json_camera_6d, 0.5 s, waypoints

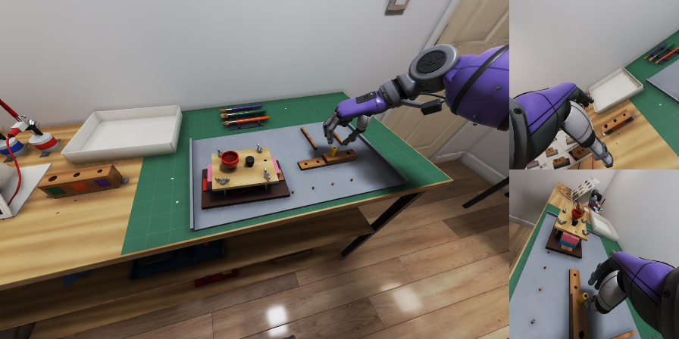R 236 -84 511, -7 65 76, -96 -25 14, 25, tips 15 27 124, 24 67 125, 6 67 125, -10 40 66. L -433 -87 203, 0 67 74, 24 72 -65, 96, tips 15 12 123, 21 -106 124, 4 -106 125, -13 -107 122. Base. Head -14 48. Camera 420, 0 -67 -74
{"right": {"position": [0.236, -0.084, 0.511], "rotation": [-0.280, 0.714, -0.641, -0.958, -0.254, 0.135], "gripper": 0.025, "thumb": [0.015, 0.027, 0.124], "index": [0.024, 0.067, 0.125], "middle": [0.006, 0.067, 0.125], "ring": [-0.010, 0.040, 0.066]}, "left": {"position": [-0.433, -0.087, 0.203], "rotation": [0.970, -0.181, 0.162, 0.243, 0.720, -0.650], "gripper": 0.096, "thumb": [0.015, 0.012, 0.123], "index": [0.021, -0.106, 0.124], "middle": [0.004, -0.106, 0.125], "ring": [-0.013, -0.107, 0.122]}, "base": [0.000, 0.000, 0.000], "head": [-0.244, 0.837]}

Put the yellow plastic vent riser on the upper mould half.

{"right": {"position": [0.236, -0.064, 0.532], "rotation": [-0.280, 0.715, -0.641, -0.958, -0.254, 0.136], "gripper": 0.025, "thumb": [0.015, 0.027, 0.125], "index": [0.024, 0.067, 0.126], "middle": [0.006, 0.067, 0.126], "ring": [-0.010, 0.040, 0.067]}, "left": {"position": [-0.433, -0.087, 0.203], "rotation": [0.970, -0.180, 0.162, 0.242, 0.720, -0.650], "gripper": 0.096, "thumb": [0.015, 0.012, 0.123], "index": [0.021, -0.106, 0.124], "middle": [0.004, -0.106, 0.125], "ring": [-0.013, -0.107, 0.122]}, "base": [0.000, 0.000, 0.000], "head": [-0.244, 0.837]}
